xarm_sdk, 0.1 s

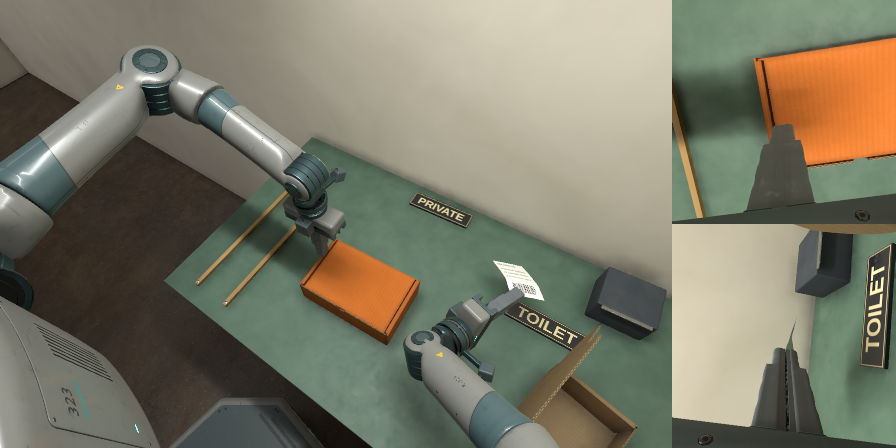R 765 -297 159, 95 -18 -25, -26 -2 -97, 0. L 569 91 146, 0 -1 -100, 21 -98 1, 0. Base. Camera 302 -337 946, 35 47 -81, 72 -69 -9
right.set_servo_cartesian([764.5, -297.4, 159.1, -104.4, -3.5, -100.0])
right.set_gripper_position(0)
left.set_servo_cartesian([568.9, 90.6, 146.5, 179.7, 0.0, 12.2])
left.set_gripper_position(0)
base.move(0.0, 0.0, 0.0)

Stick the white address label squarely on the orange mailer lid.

right.set_servo_cartesian([720.0, -247.1, 158.6, -103.7, -4.9, -85.1])
left.set_servo_cartesian([568.9, 90.6, 146.3, 179.7, 0.0, 12.2])
left.set_gripper_position(1)
base.move(-0.1, -0.1, 0.0)
